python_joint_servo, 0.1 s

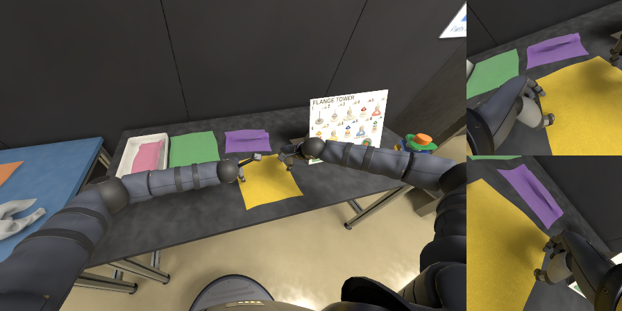R joints 74 63 -95 104 46 -49 50, 565 -315 33, 0 -9 -100, 99 12 -1, 28, tips 15 17 124, 15 77 126, 7 44 74, -10 41 66, -22 39 60. L joints 66 11 -90 94 27 -71 106, 535 -106 31, 3 -37 -93, -99 -13 2, 28, tips 15 -17 124, 15 -77 125, 7 -43 74, -10 -40 67, -21 -39 60. Torso joints 688. Base. Head -8 46. Camera 130 -12 580, 69 -10 -72, -14 -99 0
right.servo_j([1.297, 1.103, -1.654, 1.807, 0.807, -0.858, 0.865])
right.gripper.move(0.028)
right.move_thumb(0.015, 0.017, 0.124)
right.move_index(0.015, 0.077, 0.126)
right.move_middle(0.007, 0.044, 0.074)
right.move_ring(-0.010, 0.041, 0.066)
right.move_little(-0.022, 0.039, 0.060)
left.servo_j([1.154, 0.200, -1.578, 1.640, 0.478, -1.236, 1.858])
left.gripper.move(0.028)
left.move_thumb(0.015, -0.017, 0.124)
left.move_index(0.015, -0.077, 0.125)
left.move_middle(0.007, -0.043, 0.074)
left.move_ring(-0.010, -0.040, 0.067)
left.move_little(-0.021, -0.039, 0.060)
torso.move(0.688)
base.move(0.000, 0.000, 0.000)
head.move(-0.141, 0.802)

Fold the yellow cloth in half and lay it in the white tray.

right.servo_j([1.268, 1.148, -1.654, 1.871, 0.758, -0.854, 0.900])
right.move_thumb(0.015, 0.017, 0.125)
right.move_ring(-0.010, 0.041, 0.067)
right.move_little(-0.021, 0.039, 0.059)
left.servo_j([1.129, 0.197, -1.584, 1.686, 0.442, -1.278, 1.897])
left.gripper.move(0.029)
left.move_index(0.014, -0.077, 0.125)
left.move_ring(-0.011, -0.040, 0.066)
left.move_little(-0.021, -0.039, 0.059)
